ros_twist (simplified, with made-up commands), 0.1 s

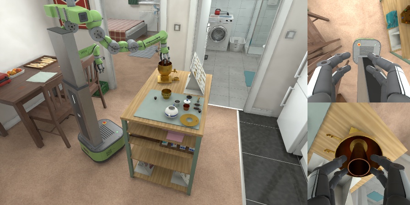R 634 -452 1081, 9 -4 -99, 44 90 0, 56, tips 18 -36 146, 18 36 147, -18 36 147, -18 -36 147. L 237 134 939, 0 0 -100, 0 -100 0, 40, tips 18 28 146, 18 -28 146, -18 -28 146, -18 28 146. Base. Camera -721 -1493 1794, 61 54 -58, 66 -76 -2

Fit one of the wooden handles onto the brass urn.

right_twist: {linear: {x: -0.004, y: -0.004, z: 0.082}, angular: {x: 0.00, y: 0.00, z: 0.00}}
right_gripper: {position: 0.056}
right_thumb: {thumb_x: 0.000, thumb_y: 0.010, thumb_z: 0.003}
right_index: {index_x: 0.000, index_y: -0.014, index_z: 0.005}
right_middle: {middle_x: 0.000, middle_y: -0.018, middle_z: 0.005}
right_ring: {ring_x: 0.000, ring_y: 0.016, ring_z: 0.007}
left_twist: {linear: {x: 0.000, y: 0.000, z: 0.000}, angular: {x: 0.00, y: 0.00, z: 0.00}}
left_gripper: {position: 0.040}
left_thumb: {thumb_x: 0.000, thumb_y: 0.000, thumb_z: 0.000}
left_index: {index_x: 0.000, index_y: 0.000, index_z: 0.000}
left_middle: {middle_x: 0.000, middle_y: 0.000, middle_z: 0.000}
left_ring: {ring_x: 0.000, ring_y: 0.000, ring_z: 0.000}
cmd_vel: {linear: {x: 0.000, y: 0.000}, angular: {z: 0.00}}
